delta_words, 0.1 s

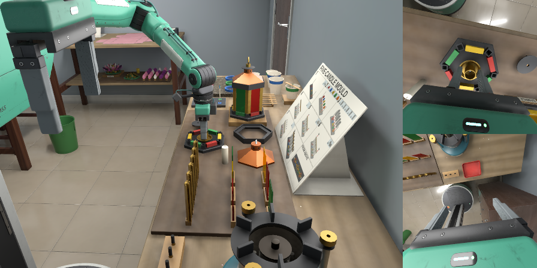R -164 141 376, 0 100 0, -7 0 -100, 110. L -8 522 1033, 0 100 0, 8 0 100, 37. Base. Camera 575, -2 45 89, 100 3 0

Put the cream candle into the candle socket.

L right 1 up 19 near 1 ccw 1 B500500500
